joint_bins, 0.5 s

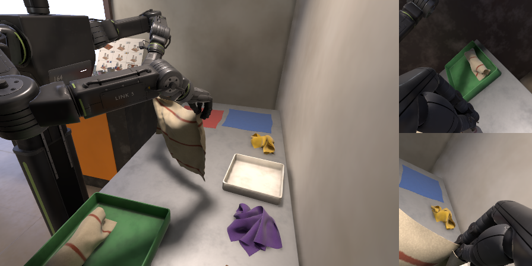R joints 74 34 -73 87 90 -45 -9, 595 -23 1105, 6 28 -96, 55 79 27, 0, tips 12 39 104, 19 43 106, 2 40 106, -11 39 102, -23 40 92. L joints 113 65 -111 133 115 -48 -30, 354 122 1135, 0 -4 -100, -4 100 -4, 0, tips 11 -37 104, 18 -40 105, 3 -41 107, -10 -39 102, -24 -40 92. Torso joints 830. Base. Camera 755 -643 1383, -22 85 -48, 97 26 3

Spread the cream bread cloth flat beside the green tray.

138 80 117 87 104 139 142 0 128 128 128 128 128 128 128 128 128 128 128 128 128 128 128 124 132 120 137 106 135 144 1 128 128 128 128 128 128 128 128 128 128 128 128 128 128 128 128 128 128 128
